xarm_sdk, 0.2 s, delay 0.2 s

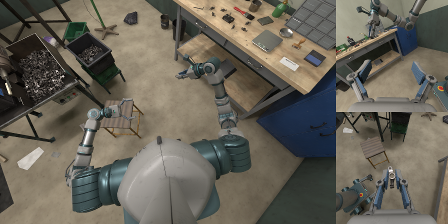R 515 -197 1035, 43 54 -72, 78 -62 0, 17. L 384 117 983, 0 -100 -7, -92 3 -38, 96. Base. Camera 52 -12 1684, 35 -8 -93, -22 -97 0
right.set_servo_cartesian([514.6, -197.5, 1035.4, 179.6, -43.6, 51.8])
right.set_gripper_position(153)
left.set_servo_cartesian([384.0, 117.3, 982.7, -100.3, -67.1, -170.6])
left.set_gripper_position(850)
base.move(0.0, 0.0, 0.0)

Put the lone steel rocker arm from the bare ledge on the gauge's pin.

right.set_servo_cartesian([514.3, -198.2, 1035.6, 179.5, -43.6, 51.8])
right.set_gripper_position(0)
left.set_servo_cartesian([383.7, 116.7, 982.9, -100.2, -67.1, -170.7])
base.move(28.9, -109.0, -4.7)
